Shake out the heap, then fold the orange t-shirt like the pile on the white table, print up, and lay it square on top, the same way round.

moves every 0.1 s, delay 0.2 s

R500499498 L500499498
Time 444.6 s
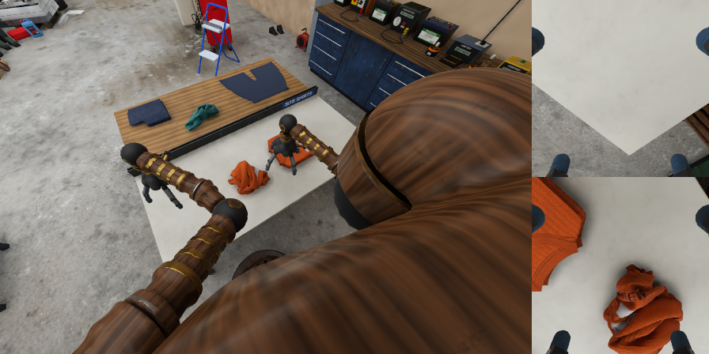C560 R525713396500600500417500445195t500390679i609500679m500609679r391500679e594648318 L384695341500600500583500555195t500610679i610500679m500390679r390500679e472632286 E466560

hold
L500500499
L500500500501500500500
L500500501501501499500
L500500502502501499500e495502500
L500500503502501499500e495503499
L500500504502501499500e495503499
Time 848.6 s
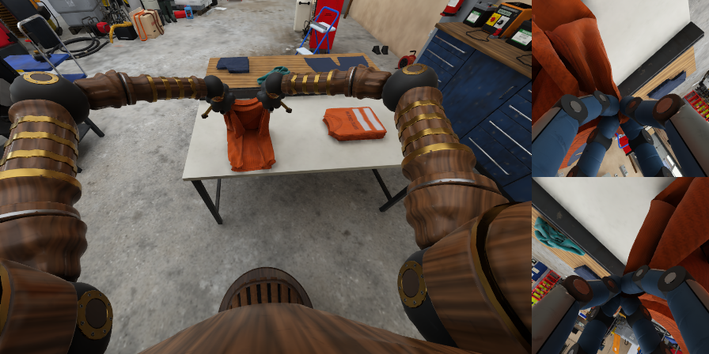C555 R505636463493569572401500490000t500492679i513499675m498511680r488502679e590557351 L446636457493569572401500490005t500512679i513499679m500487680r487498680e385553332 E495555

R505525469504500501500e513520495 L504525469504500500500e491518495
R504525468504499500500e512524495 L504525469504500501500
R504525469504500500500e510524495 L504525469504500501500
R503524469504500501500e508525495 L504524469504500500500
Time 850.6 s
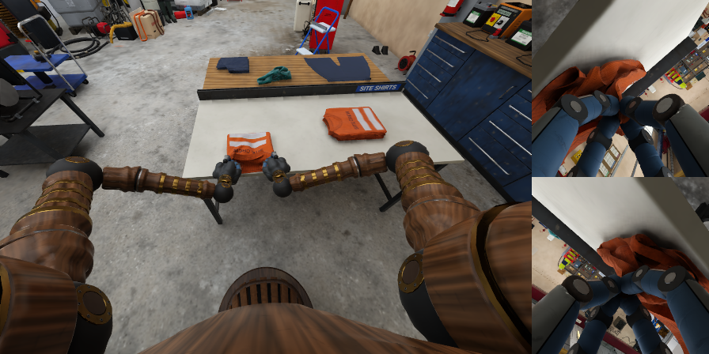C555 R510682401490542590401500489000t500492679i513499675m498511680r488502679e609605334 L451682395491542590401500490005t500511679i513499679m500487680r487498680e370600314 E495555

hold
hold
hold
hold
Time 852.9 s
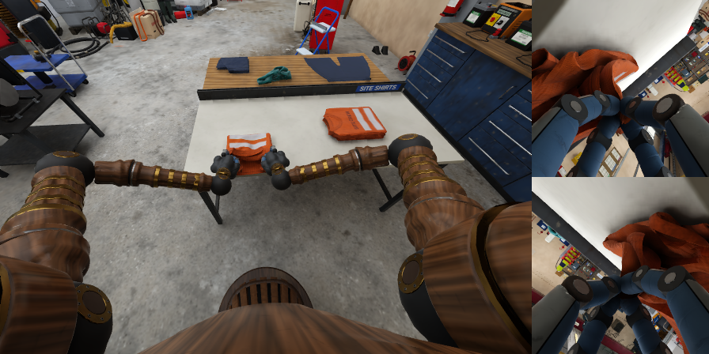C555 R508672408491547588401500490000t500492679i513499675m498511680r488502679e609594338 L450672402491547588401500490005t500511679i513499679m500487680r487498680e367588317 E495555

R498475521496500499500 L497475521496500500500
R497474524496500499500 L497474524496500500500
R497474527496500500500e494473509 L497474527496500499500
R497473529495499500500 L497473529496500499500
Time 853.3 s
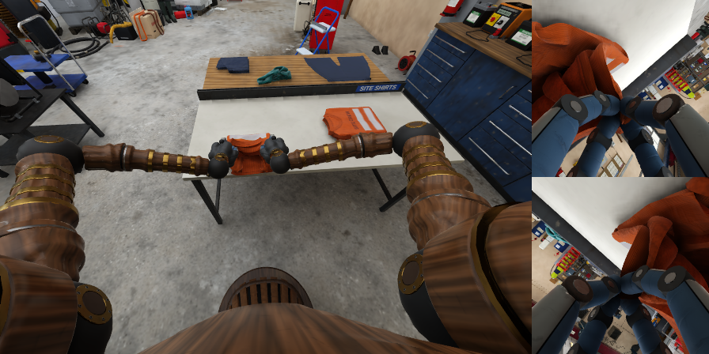C555 R507662417491552585401500490000t500492679i513499675m498511680r488502679e608585341 L448662411491552585401500490005t500511679i513499679m500487680r487498680e367578319 E495555

R497473531495499499500 L497472531495500500500e507471509
R497473532496500499500 L496473532495500500500e510472510
R496474533496500500500 L497474533496500500500e511473511
R496476533495500500500e491489505 L496476533496500499500e513477510
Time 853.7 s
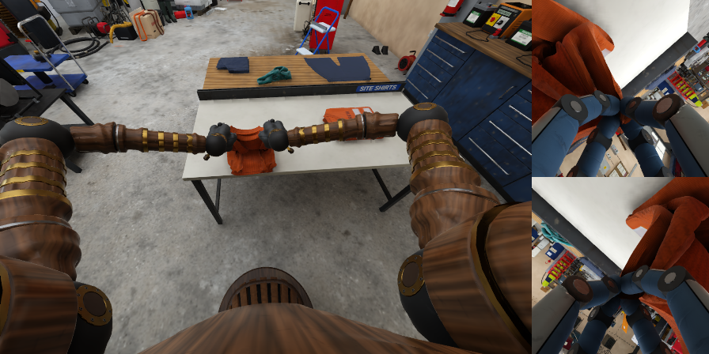C555 R506651431492558581401500489000t500492679i513499675m498511680r488502679e605572345 L447651425491558581401500489005t500512679i513499679m500487680r487498680e370565323 E495555

R497478533495500500500e483482508 L496478533496500499500
R497481532496500500500 L496481532496500500500
R496482532497500499500 L496483531496500500500
R497486530496500499500 L497484530495500499500
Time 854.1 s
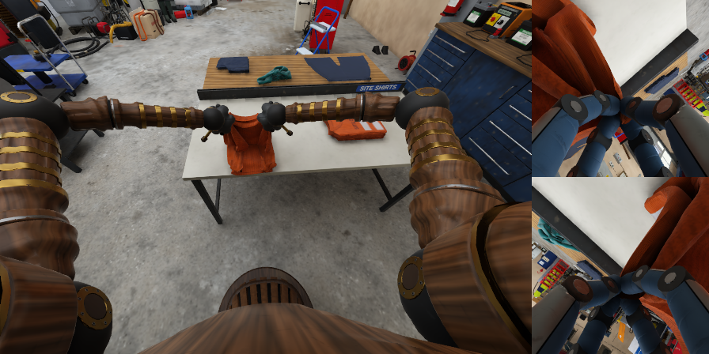C555 R504642446492563577401500490000t500492679i513499675m498511680r488502679e598564348 L445642440492563577401500489005t500512679i513499679m500487680r487498680e376556326 E495555

R497485531496500500500 L497485531495500499500
R497486531495500500500e473491508 L497486531496500500500e523495513
R498487531495500499500e471492508 L497487531496500500500e525496513
R497486531496500499500e470498507 L496487531496500499500e526500514
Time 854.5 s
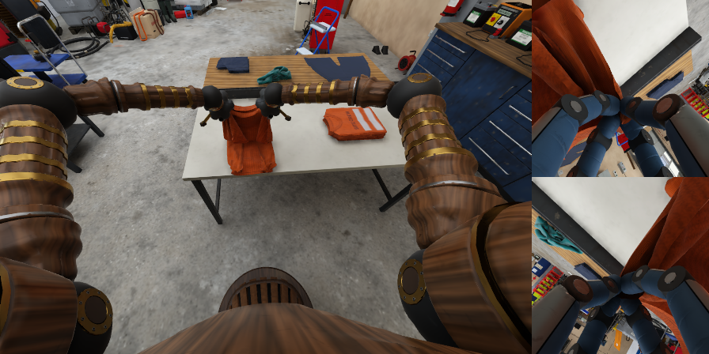C555 R503637458492568573401500490000t500492679i513499675m498511680r488502679e592561350 L444637452492568573401500489005t500512679i513499679m500487680r487498680e381553329 E495555

R497489530496500500500e468503507 L496489530496500499500
R496491529496500500500 L497490529496500500500
R497494528496500499500 L497493528496500500500
R497496528497500499500 L497496528496500500500
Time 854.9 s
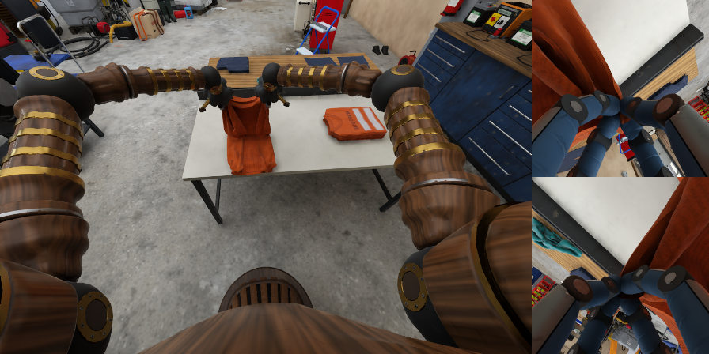C555 R501632474493574567401500490000t500492679i513499675m498511680r488502679e577558353 L442632468493574567401500489005t500512679i513499679m500487680r487498680e394552336 E495555

R498498527498500499500 L497498527497500500500
R498501524498500500500 L498501524498500500500
R499502518499500500500 L498502518
R499502513 L498503513500500500500
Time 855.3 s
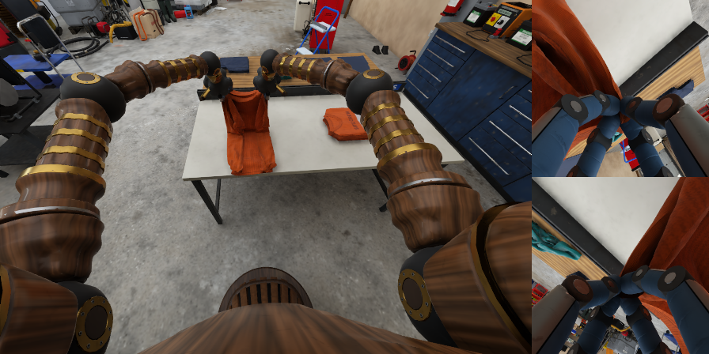C555 R500631487493578563401500489000t500492679i513499675m498511680r488502679e560564355 L441631481494578563401500490005t500512679i513499679m500487680r487498680e408559341 E495555

R499502511500501499500 L498502511500500500500
R499502507 L499503507
R500503500
L500499498
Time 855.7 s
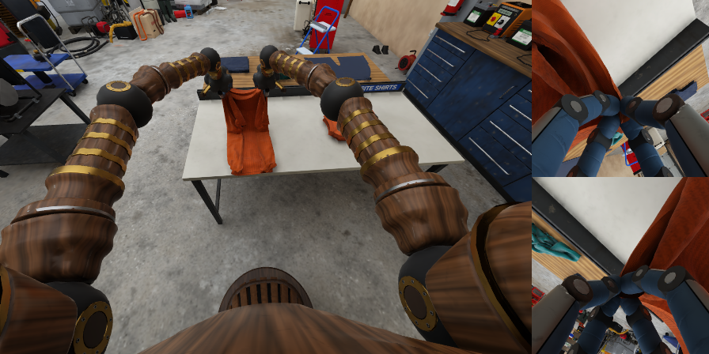C555 R498632494493579561401500489000t500492679i513499675m498511680r488502679e543568354 L441633488494579561400501490005t500512679i513499679m500487680r487498680e417564343 E495555

hold
R503497494500500500500
hold
hold
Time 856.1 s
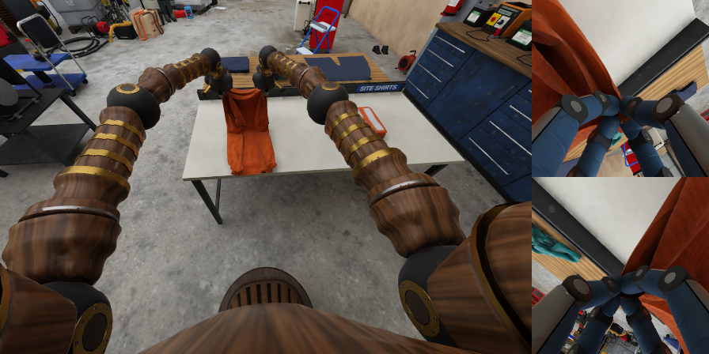C555 R499633495494579561401500490000t500492679i513499675m498511680r488502679e541568353 L440633488494579562401500490005t500512679i513499679m500487680r487498680e418564343 E495555

hold
hold
hold
L501497496
